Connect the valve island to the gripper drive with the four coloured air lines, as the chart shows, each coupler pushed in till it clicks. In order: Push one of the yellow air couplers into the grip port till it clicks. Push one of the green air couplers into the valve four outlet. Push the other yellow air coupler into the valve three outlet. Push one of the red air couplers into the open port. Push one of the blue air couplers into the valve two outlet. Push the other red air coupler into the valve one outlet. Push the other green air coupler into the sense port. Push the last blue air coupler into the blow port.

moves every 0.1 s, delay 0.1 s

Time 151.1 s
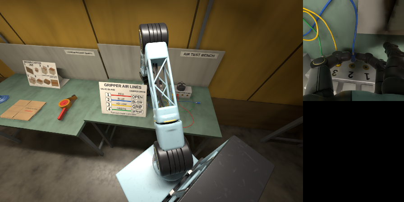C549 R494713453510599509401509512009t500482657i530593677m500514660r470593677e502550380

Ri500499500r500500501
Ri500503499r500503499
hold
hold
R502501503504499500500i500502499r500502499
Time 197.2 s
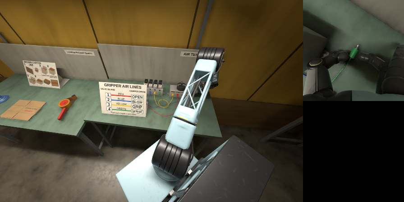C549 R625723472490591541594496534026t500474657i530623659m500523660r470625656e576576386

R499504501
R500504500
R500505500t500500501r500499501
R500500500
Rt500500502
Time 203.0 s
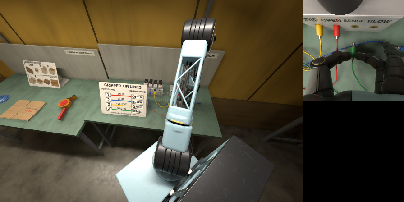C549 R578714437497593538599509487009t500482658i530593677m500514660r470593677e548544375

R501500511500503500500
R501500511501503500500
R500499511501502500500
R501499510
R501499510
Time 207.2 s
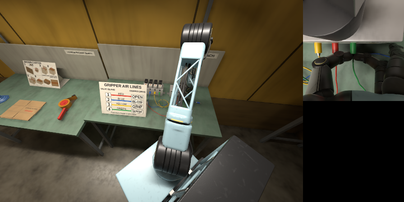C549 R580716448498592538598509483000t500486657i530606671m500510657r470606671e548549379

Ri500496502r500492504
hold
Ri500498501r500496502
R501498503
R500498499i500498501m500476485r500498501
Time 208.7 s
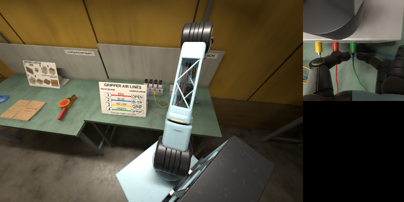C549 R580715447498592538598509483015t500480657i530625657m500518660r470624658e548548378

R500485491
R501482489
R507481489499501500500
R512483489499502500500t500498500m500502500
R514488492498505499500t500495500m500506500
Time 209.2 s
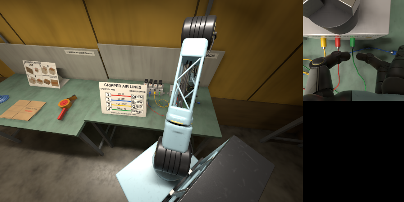C549 R582706442499592538598508482014t500480658i530625657m500517660r470624658e546540371

R513493494498507499500t500493500m500507500
R512495495498510498500m500506500
R513495494498512496500
R515496494498515494500
R517497493499518493500
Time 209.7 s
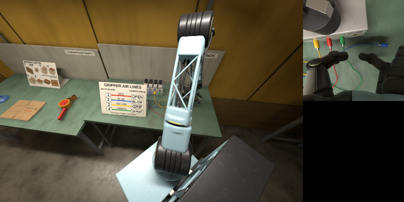C549 R588702438508593535594505467028t500473657i530625657m500525660r470624658e541538370

R520499492500522493500
R522499492502525493500
R521500494503526495500
R521500494503525497500
R517500497502522499500
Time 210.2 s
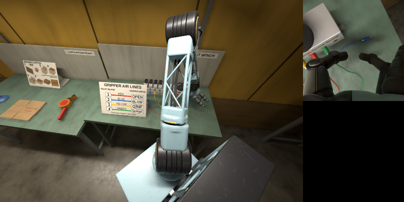C549 R601701434532591527570497428029t500473658i530625657m500525660r470624658e524544378

R516500499501519500500
R515500500500518501500
R515500501500518502500
R516501502499519502500
R517503502498519501500
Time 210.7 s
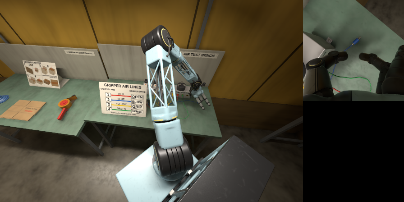C549 R609701433537591517543500410029t500473658i530625657m500525660r470624658e506559388

R514505504497517499500
R512506504498515498500
R509507504499512498500
R508509504499509498500
R507512505499506498500
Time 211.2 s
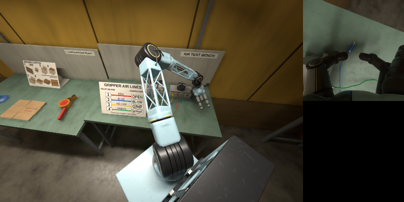C549 R617704435541591502513496401029t500473658i530625657m500525660r470624658e496581398

R505516506500503499500
R503522504
R501525503e503518507
R500520501500500499500e501515505
R499513501e502509503
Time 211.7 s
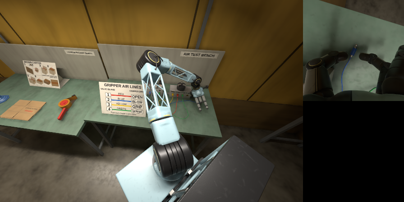C549 R619715437542591499507495400029t500473658i530625657m500525660r470624658e496594403

hold
R500501500
hold
hold
hold
R500500499500502500500
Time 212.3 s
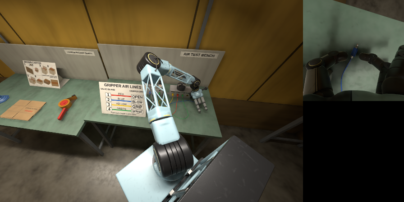C549 R619717437543590499507495400029t500473658i530625657m500525660r470624658e497595403

R501501497500505500500
R502502497500507500500
R502503497500507500500
R502504497500505500500
R501505498500503500500
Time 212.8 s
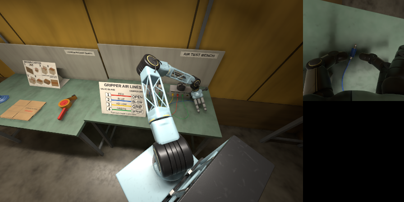C549 R620718436542590495498495400029t500473658i530625657m500525660r470624658e496599404

R500505499
R500505500
R500505500
R500505500
R500504500
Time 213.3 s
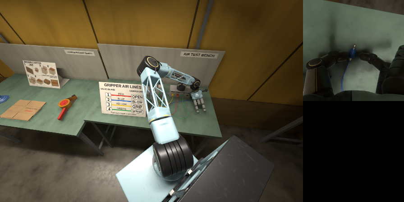C549 R620721436542590494496495400029t500473658i530625657m500525660r470624658e496601405

R500504500
R500504500
R500504500
R499504500r500498501
R499504500r500498501
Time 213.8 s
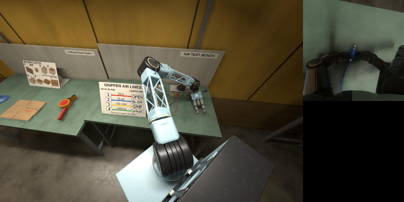C549 R620723436542590494496495400029t500473658i530625657m500525660r470624657e497603405

R500505500r500497502
R500506500502500500500r500496503
R500500500501500500500t500500501
hold
Rr500504496
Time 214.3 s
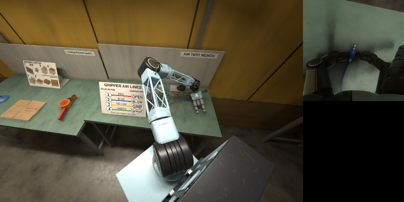C549 R620723436541591492496493400030t500472657i530625657m500525660r470622660e497604406

Rr500505494
Rr500505494
Rr500505494
R500500500503500499500t500503500m500497500r500503497
Rt500505500m500495500r500502498
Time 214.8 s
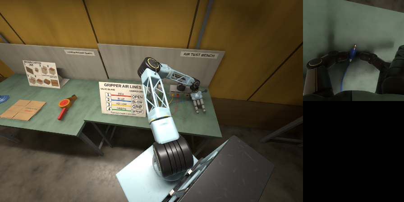C549 R620723436542591492496493400029t500473658i530625657m500525660r470623659e497604406

R499501499
Rt500504500m500495500
Rt500503500m500495500
Rt500503500m500495500
Rt500503500m500495500
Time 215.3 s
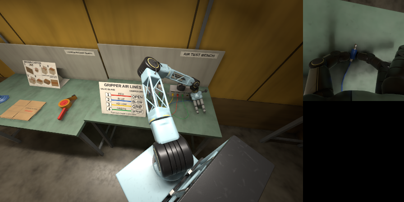C549 R620723436542590493496495400017t500478658i530625657m500519660r470623659e497603405

Rt500504500m500495500
Rt500502498i500499501m500495497r500501499
Rt500508494i500496503m500485490r500498501
Rt500514490i500492506m500476483r500495504
Rt500516490i500493506m500475483r500491507
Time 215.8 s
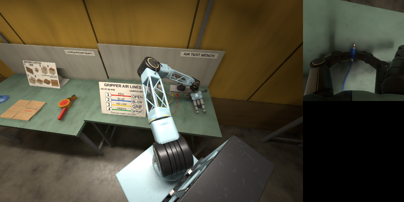C549 R620723436542590493496494400010t500481657i530622659m500514659r470622659e497603405

Rt500517490i500492506m500473483r500490508
Rt500518490i500492506r500489508
Ri500492506m500472482r500489508
Rt500518489i500492505
Ri500492505m500472480r500490507
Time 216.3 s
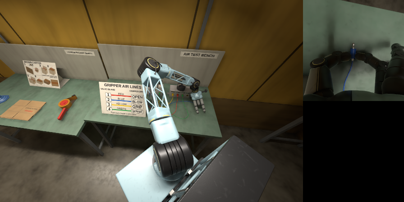C549 R620723435542591492496493400009t500481658i530610668m500514660r470618663e497603406

R501500502
R501495502i500493504r500491507
R500487500
R498479497
R496475492502499500500t500517490i500497501m500474482r500498501
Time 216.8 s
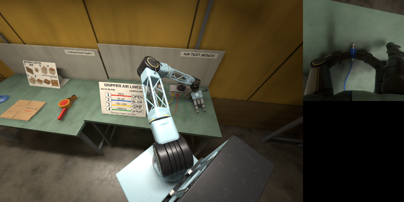C549 R620720435542591493496494400009t500481658i530601674m500514660r470609669e496601405

R494476490501497501500t500513492i500496502m500479486r500497502
R493480489501494502500t500510494i500495502m500484489r500497502
R492483489500491503500t500509495m500485491
R491484489499488504500t500511494m500482489r500500499
R489485489499486504500t500513492i500499500m500479486
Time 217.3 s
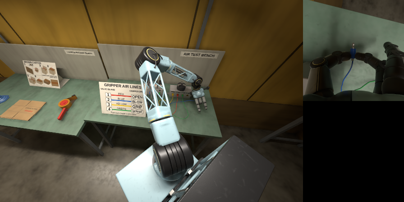C549 R616707430539592499507496400009t500481658i530594677m500514660r470605672e497580398

R487488489499483504500t500515491m500477484r500503498e515457482
R486491488499479503500t500516490m500474482e520456480
R486497489498475503500t500518488i500501500m500472479e525458479
R485504490496474502500e530464481
R486508493496475501500t500520488m500471479e531470483
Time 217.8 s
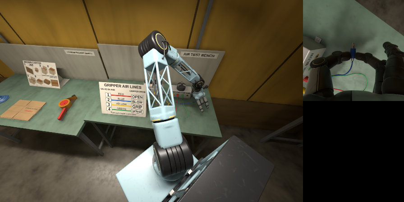C549 R609703425533594509541495409009t500481658i530594677m500514660r470605672e505561389

R488507496497478501500e530476485
R490502499499480502500e532477484
R491494502500479503500e536473479
R492489504502478504500e535474478
R492490506503479506500e532481481
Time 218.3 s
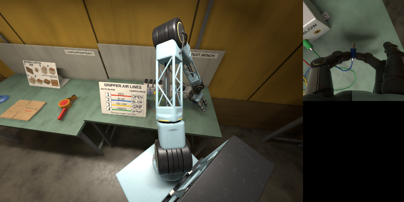C549 R603705423525595518575493434009t500482659i530594677m500514661r470605672e522546380

R492493507504480506500e534485483
R494497508506481506500e539489484
R494501509508482507500e541494486
R494506509508484506500e541499489
R494508509507487504500e535502493
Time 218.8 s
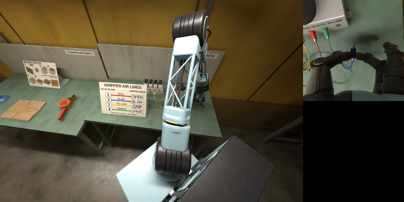C549 R598702428504594533595507470009t500482659i530594677m500514661r470605672e545539370

R494510508506489503500
R493513509504491502500
R491517511503495501500
R490520512
R492517510t500519488m500470478
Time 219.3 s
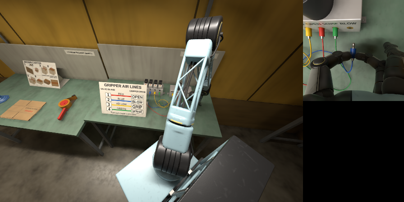C549 R593710434495591541598512486009t500482659i530594677m500514661r470605672e553545373

R494511507t500517490i500499500m500473481r500502499
R497505504t500513492i500497501m500477485r500500499
Rt500510494i500496501m500482489r500499500
Rt500509495i500498501m500484490
Ri500501500r500495503
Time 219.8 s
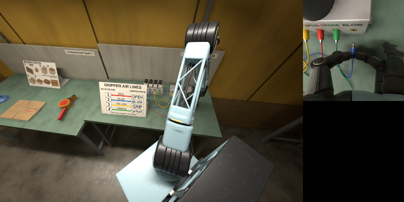C549 R591714437495591541598512486009t500482659i530592678m500514661r470604672e553547376

hold
R500500499500499500500i500502499r500496502
hold
hold
R500499505i500501499r500499500
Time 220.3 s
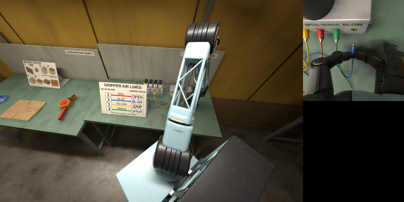C549 R591714436494591541598512486009t500482659i530593677m500514661r470599675e553547376

R501499510501500500500
R501499512502500500500r500498501
R501498512r500497501
R501498512
R501500511
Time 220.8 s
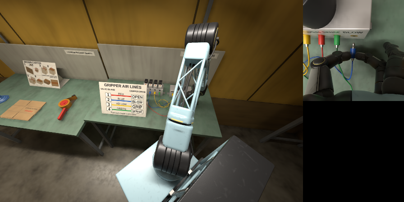C549 R591713442494590542598512487009t500482659i530594676m500514661r470596676e553549377

R502500510
R502500508
R501499508
R501500509
R501500509t500510495m500482489r500499500
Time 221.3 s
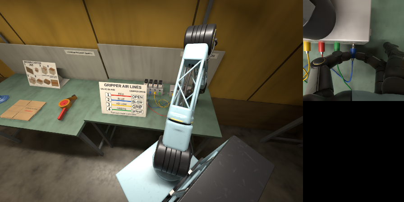C549 R592713446494590542598512487009t500482659i530594676m500514661r470595676e553550378

R501499509t500512493m500480486
R501499510t500514492m500477484
R501499511t500516491m500475483
Rt500517489m500472480
Rt500519488m500470478
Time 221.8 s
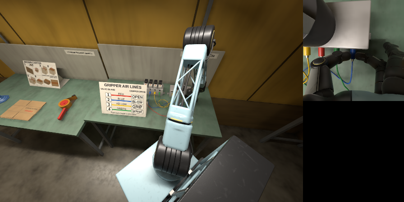C549 R593713450494590542598512487009t500482659i530594676m500514660r470594676e552552380

R500500505501500500500
hold
hold
R499500501
R498500497
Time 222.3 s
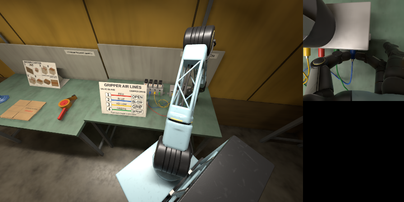C549 R593713450494590543598512487009t500482659i530594676m500514660r470594676e553552380

hold
R498500497
hold
hold
R500500500
hold
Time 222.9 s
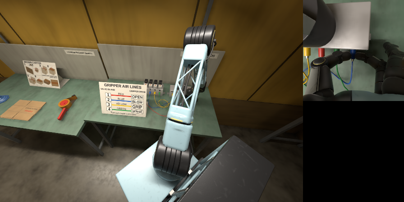C549 R593713450494590543598512487008t500482659i530594676m500514661r470594676e553551379

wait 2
Rt500512493m500480488
Rt500502499m500496498
Rt500499500m500501500
hold
Rt500498500m500501500
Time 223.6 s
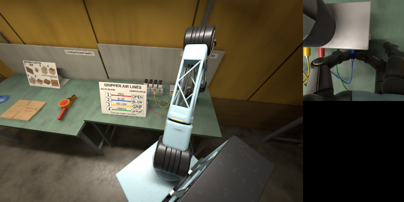C549 R593713450494590543598512487010t500481659i530594676m500514661r470594676e553551379

Rm500501500
Rt500496500i500502499m500504500r500502499
hold
Rt500498500i500507497r500507497
Rt500501499i500515492r500517491
R499498498t500502499i500517490m500500499r500520488
R499494495i500516490m500499499r500519488
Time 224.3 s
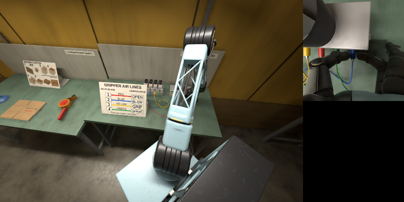C549 R593714450494590543598512487017t500478659i530602673m500518661r470602672e553551379

R498488491i500513491r500512491
R498480487t500501500i500510492r500508494
R497472482i500507494r500505496
R496463476500500498500i500505496
R495457471500501497500t500497500m500503500
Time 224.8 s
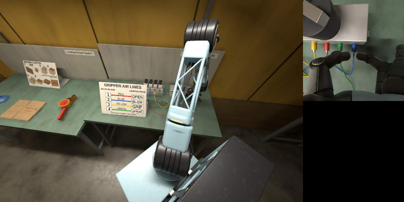C549 R592703443495590543598512487015t500480658i530623658m500518660r470624658e549540369

R494454469500500497500t500494500m500507500
R496455470500500499500t500491500m500510500
R496459473499499503500t500489501m500511500
R497465477498499504500t500488501m500511501
R498472481498499503500t500488505m500511506
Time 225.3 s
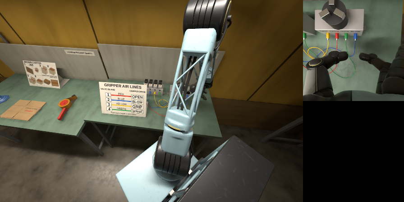C549 R590681429497590544599510486032t500472658i530625657m500527660r470625657e543525352

R498480486t500489508m500510509
R499487491
R500492496
R500497498
hold
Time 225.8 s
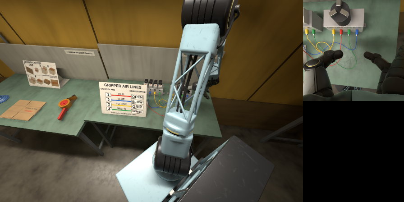C549 R589671422494590543598512487060t500458667i530625657m500541669r470625657e539518343

hold
hold
hold
hold
hold
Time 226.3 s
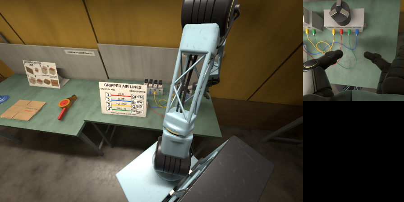C549 R589671422494590543598512487060t500457667i530625657m500541669r470625657e539518343

hold
hold
hold
hold
hold
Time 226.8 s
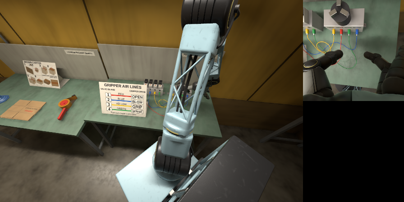C549 R589671422494590542598512487060t500457667i530625657m500541669r470625657e539518343

done
